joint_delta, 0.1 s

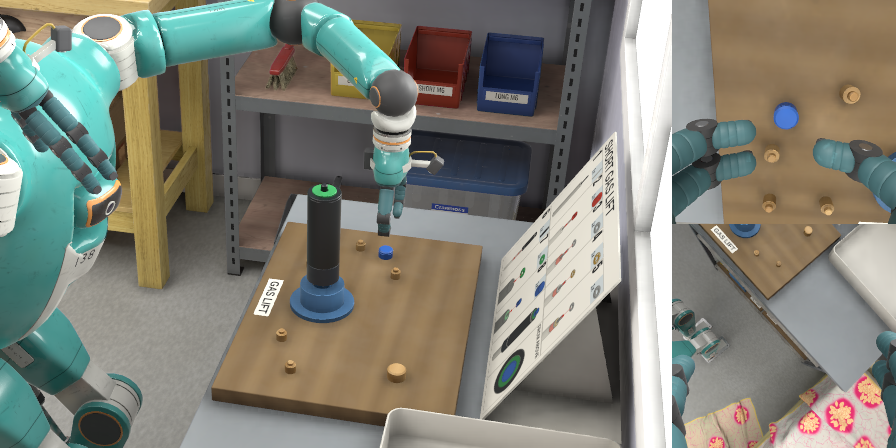R joints 107 131 -22 113 -37 105 -101, 272 -342 440, 37 24 -90, 75 -65 13, 126, tips 0 -75 146, 12 74 147, -12 74 147. L joints 113 60 -80 87 -84 84 -37, 578 172 86, 1 -1 -100, 0 -100 1, 36, tips 0 27 130, 12 -26 131, -12 -26 131. Torso joints 371. Base. Camera 760 -1385 1040, -14 84 -52, 98 18 2

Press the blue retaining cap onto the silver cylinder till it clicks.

L485497496502488484501501t500499500i500500500m500500500
